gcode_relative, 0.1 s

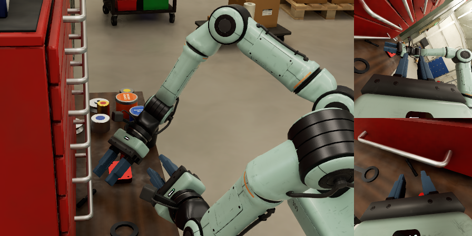R 474 -299 46, 66 44 -60, 56 -83 0, 42. L 367 -74 208, 22 -97 1, -66 -14 74, 27. Camera 509 815 794, -17 -87 -46, -98 17 5

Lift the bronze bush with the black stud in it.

T1 G91 G1 X2.1 Y2.4 Z-2.0
